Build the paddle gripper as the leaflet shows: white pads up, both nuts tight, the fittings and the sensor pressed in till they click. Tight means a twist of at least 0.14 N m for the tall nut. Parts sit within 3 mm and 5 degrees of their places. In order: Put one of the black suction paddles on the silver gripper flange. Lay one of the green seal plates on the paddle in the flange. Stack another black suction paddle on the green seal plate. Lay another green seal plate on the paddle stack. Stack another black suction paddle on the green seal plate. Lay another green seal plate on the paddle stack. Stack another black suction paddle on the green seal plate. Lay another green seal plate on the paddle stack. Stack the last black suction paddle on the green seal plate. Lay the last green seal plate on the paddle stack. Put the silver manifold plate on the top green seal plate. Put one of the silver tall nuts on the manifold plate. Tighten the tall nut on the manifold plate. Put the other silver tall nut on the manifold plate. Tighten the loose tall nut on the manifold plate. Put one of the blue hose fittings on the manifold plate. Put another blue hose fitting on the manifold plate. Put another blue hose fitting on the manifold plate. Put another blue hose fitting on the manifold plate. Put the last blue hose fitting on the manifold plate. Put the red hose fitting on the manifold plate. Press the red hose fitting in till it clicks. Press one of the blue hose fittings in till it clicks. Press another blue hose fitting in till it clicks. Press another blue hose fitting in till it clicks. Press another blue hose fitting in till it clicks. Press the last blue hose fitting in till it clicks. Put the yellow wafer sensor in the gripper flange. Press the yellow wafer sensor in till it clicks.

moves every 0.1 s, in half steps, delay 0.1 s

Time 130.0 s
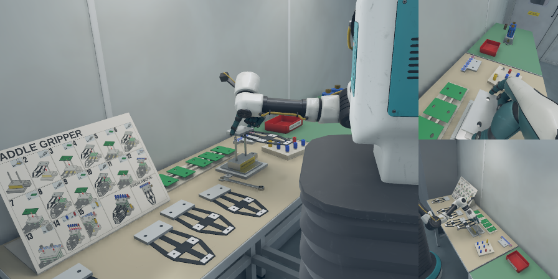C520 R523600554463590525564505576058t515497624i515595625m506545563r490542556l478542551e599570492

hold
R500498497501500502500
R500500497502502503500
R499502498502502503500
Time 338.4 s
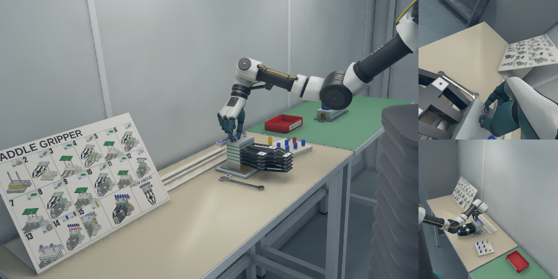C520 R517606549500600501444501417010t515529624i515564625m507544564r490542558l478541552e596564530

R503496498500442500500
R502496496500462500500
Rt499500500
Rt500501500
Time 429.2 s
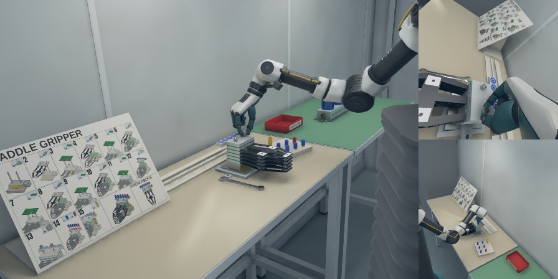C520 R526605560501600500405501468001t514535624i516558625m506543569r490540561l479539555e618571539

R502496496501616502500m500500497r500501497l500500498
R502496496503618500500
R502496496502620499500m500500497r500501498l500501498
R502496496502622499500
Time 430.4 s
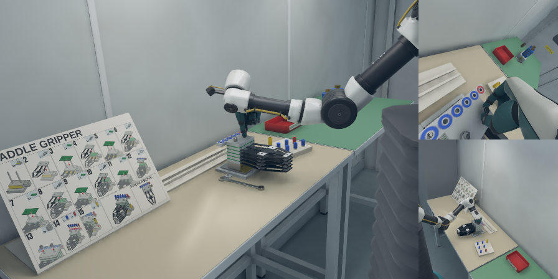C520 R527606560500600500539500592001t513535624i517557626m506545562r489543556l478542551e590573505

Rt505513496
hold
R499496496500496500500t503509498i500491497
R499496496500484500500t500502499i500498499
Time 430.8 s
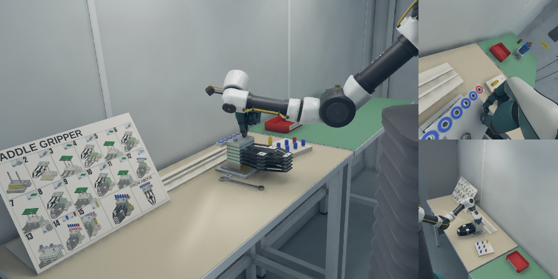C520 R527606560500600500541500591001t514535624i517557626m506545562r489543556l478542551e589572505

R500496497500470500500t499498500i500501500
R500496497500460500500t499496500i500503500
R502496499500446500500t500494500i500506499m500500501r500500501l500500501
R502498499500416500500i499506499m500499505r500499502l501498503
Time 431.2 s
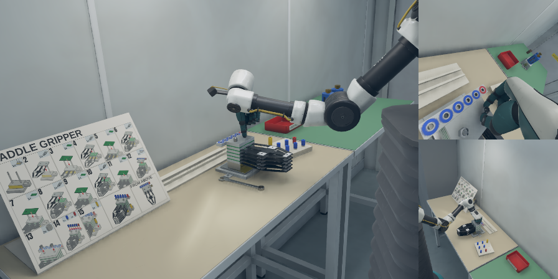C520 R526605560500600500521500598006t514532624i517561626m506545562r489543556l478542551e593575504

R503496498500388500500t501498500m500497506r500498506l501497504
R503496498500372500500i499501500m500499509r500499504l500499504
R503496498500372500500m500500505l500500503
R502496499500372500500i499499500m500501504r500500502l500500503
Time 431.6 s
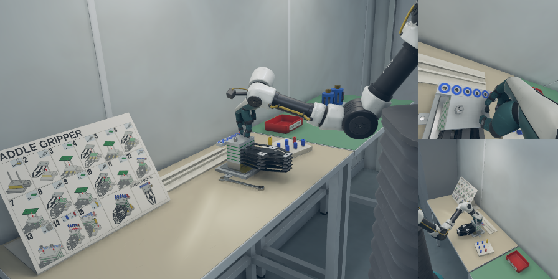C520 R527606560501600500450500587010t514529624i516566625m507542571r490541561l478540556e607583509

R500496497498378501500l501500502
R500496497498380501500m500500502r500500502
R500496497497380502500m500501502r500500502l501500501
R502494499497384502500
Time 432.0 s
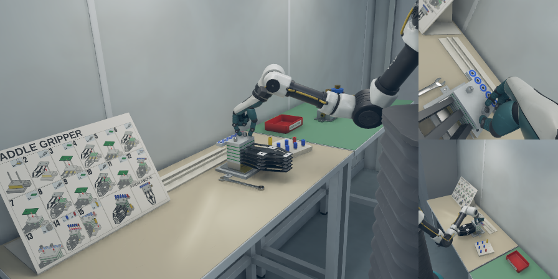C520 R527606560501600501402501522010t514529624i515565625m507543573r490541563l478540558e621581526

R502494499498388501500r500500502l500500501
R502494499498388501500l500499501
R500496497497390500500r500499501
R499494498497394500500
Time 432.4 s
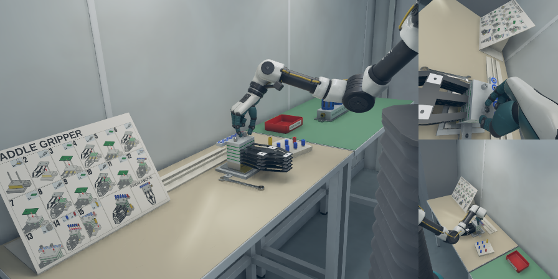C520 R527606560500600501414501449011t514529624i515565625m507544574r490541565l478539559e618571539

R500494497497404500500
R500494497498418501500
R502496496500428500500
R502494496500438500500
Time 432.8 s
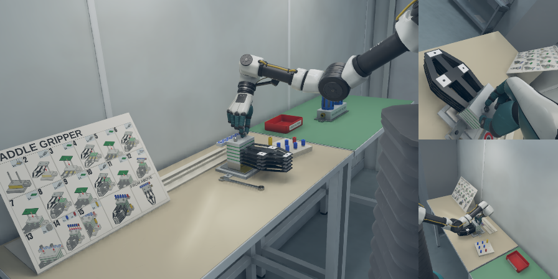C520 R526606560500600500458500409011t514529624i515565625m507544574r490540566l478539560e599560537

R504494495500462500500
R505494496502484499500
hold
hold
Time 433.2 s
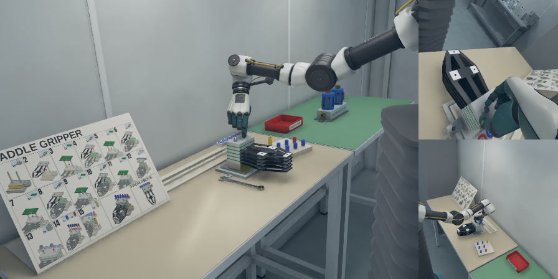C520 R526606560500600500481500402011t514529624i515565625m507544574r490540566l478539560e589552535

hold
hold
hold
R501494494
hold
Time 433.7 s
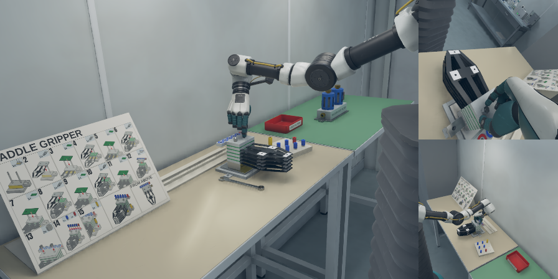C520 R526605560500600500481500402011t514529624i515565625m507544574r490540566l478539560e588551535

hold
R505496496
hold
Ri500498500
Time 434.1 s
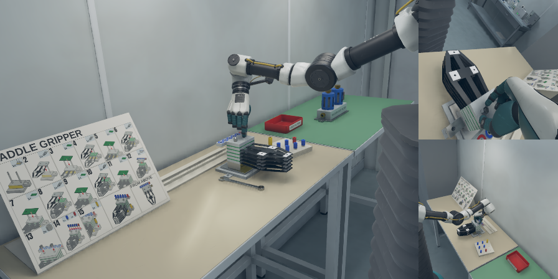C520 R526605560500600500481500402011t514529624i515565625m507544574r490540566l478539560e588552534

R502496496500494500500t501503500i501496500
R502498496500486500500i501496500
R502498496500492500500t500503500i500495500
R503496498500506500500t500503500i500496500
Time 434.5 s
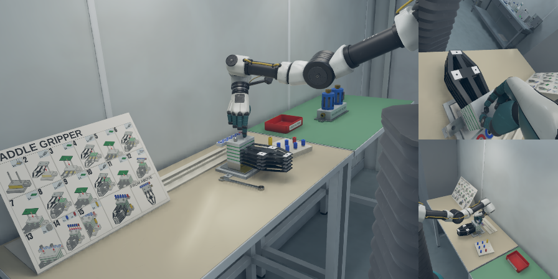C520 R526606560500600500486500401006t515531624i516561625m507544574r490540566l478539560e586550534

R506496498500520500500i500496500
R506496498500530500500t500503500
R505496496501544502500t500503501i500499500
R503496498500556500500t501502500i501496499
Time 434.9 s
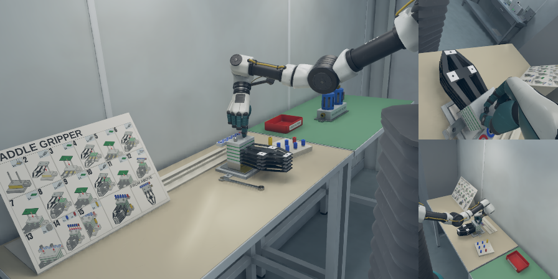C520 R526606560501600500472500404003t515533624i516559626m507544574r490540566l478539560e590554535

R503498498500576500500t501506498i502490497m500500498r500501498l501501498
R503498498500596500500t502512495i503485494m500500497r500500497
R503498498501608502500t502512495i502485494m500500497l501501497
R503496498501610502500t502512496m500500497r500500497
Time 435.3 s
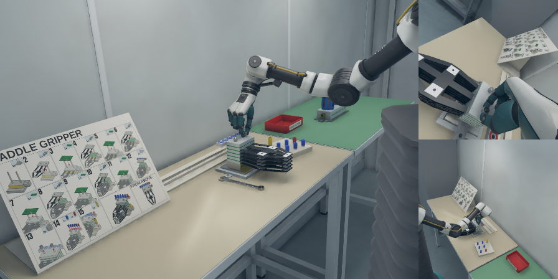C520 R526606560501600500426501432001t514534624i517558625m507544572r490540564l479540558e607565539

R503496498501608502500m500500497r500500497l501500498
R502496496501608502500m500500497l500500498
R502496496501610502500m500500497r500501497l500500498
R502496496501612502500
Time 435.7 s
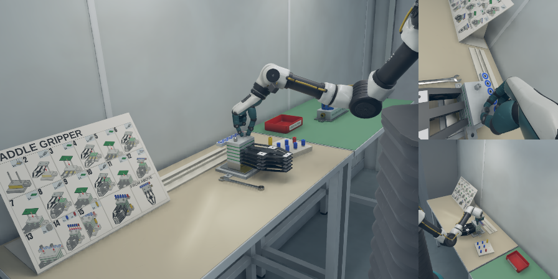C520 R527606560501600500400501499001t514535624i516558625m507544569r490540561l479540555e622575535

R502496496502616499500m500500497r500501497l500501498
R502496496502620499500
R502496496502626499500t503511496m500500497r500501498l500501498
R502496496502628499500
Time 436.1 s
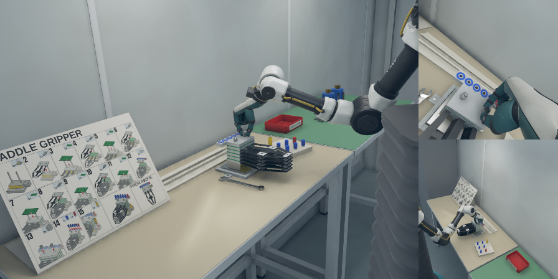C520 R527606560500600499428500570001t514535624i516558625m507544566r490541558l478541553e617584519

R502496496502630496500m500501498r500501499l500501498
R502496496502630496500
R501496494502628496500
R501496494502604499500
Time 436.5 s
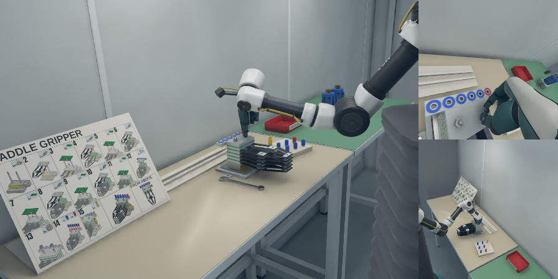C520 R527606560499600499506501600002t515534623i516557625m507545563r490542556l478542551e600580506

R501494494500558497500
hold
hold
hold
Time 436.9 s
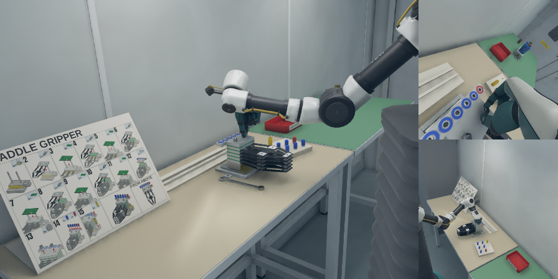C520 R527606560500600500541500591002t515534623i516557625m507545563r490542556l478542551e589572505

R501494494500486500500t502509497i501491497
R501494494500472500500t500503499i500497499
R501496494500460500500t500498500i500501500
R500496497500450500500t500496500i500503499
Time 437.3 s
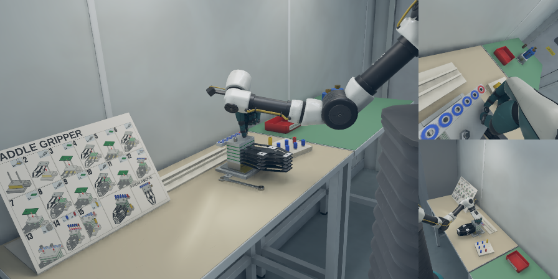C520 R527606560500600500531500595003t515535623i516559625m507545563r490542556l478542551e591574504

R500496497500422500500t500496500i500502499
R502496499500394500500t500498500
R504496499500376500500
R504496499500370500500
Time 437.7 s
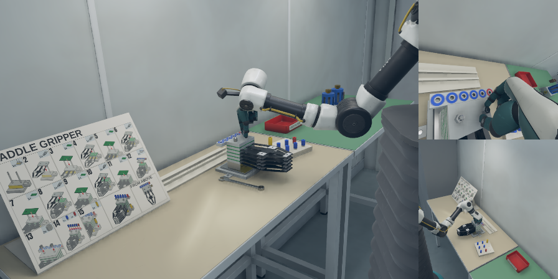C520 R526606560501600500475500597008t515531623i516562625m507545563r490542556l478542551e601581506

R503496498501372502500i500501500m500500501
R500496497500380503500t500499501i500502501m500501503r500499504l500499501
R500496497498382501500m500499506l501498505
R500496497497380500500t500499501m500497506r500497504l501498504
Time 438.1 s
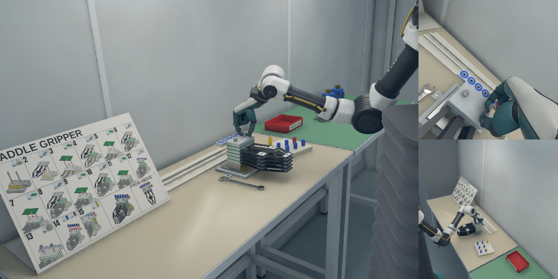C520 R527606560501600501411500546009t515530624i516564625m507546565r490542558l478541551e618583520

R500496497497382500500t500499500i499501500m499497505r500499505
R502496499497388500500m499499504l501498503
R502496499496390501500r500501503l501499503
R502496499496392501500r500500502l500500502
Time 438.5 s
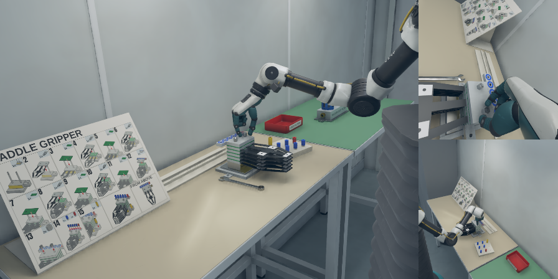C520 R527606560501600501404501470009t515529624i515565625m506543572r490540564l479538556e621574536

R500496500498392501500m500501501l500500501
R500496497498402501500l500500501
R500496497498414501500i500499500l500500501
R502496496500424500500
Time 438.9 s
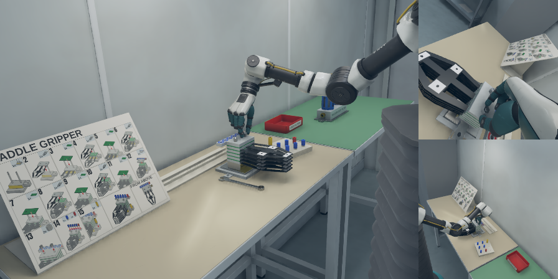C520 R527606560500600500445500417010t515529624i515565626m506543573r490540565l479538558e605564538

R503494498502434499500
R504494495502460499500
hold
R505496496500498500500m500500501l500500501
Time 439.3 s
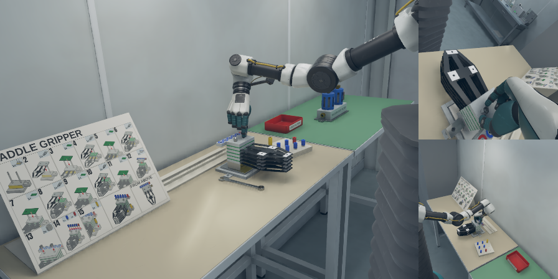C520 R526606560500600500478500402010t515529624i515565626m506543573r490540565l479539558e590553535

hold
Rr500500501
Rt500501500i500497500
R500496497502494499500t500504500i501494500
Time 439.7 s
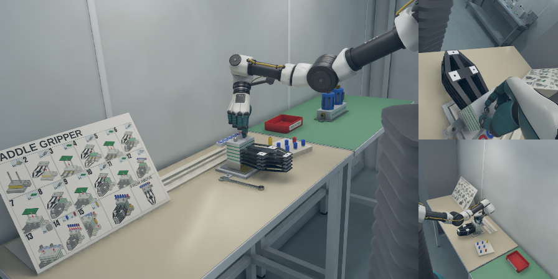C520 R527606560500600500479500402010t515529624i515564626m506543574r490540566l478539559e589553535

R500498497500488500500
R500498497500492500500t500504500i501494500
R502498496500506500500t500503500i500494500
R503498498502520499500t500499500i500498499
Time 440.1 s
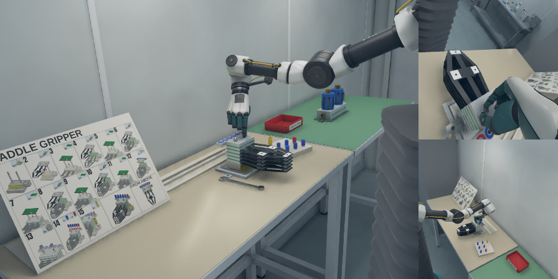C520 R526606560500600500483500401003t515533624i516559626m506543574r490540566l478539559e586549534

R504498499501530502500t501505498i501494497r500500499
R504498499501544502500t501511497i502489496m500500497r500500497l501501498
R504496499500558500500t501514496i502486495l501501497
R503496498500576500500i502486495m500500497r500500497
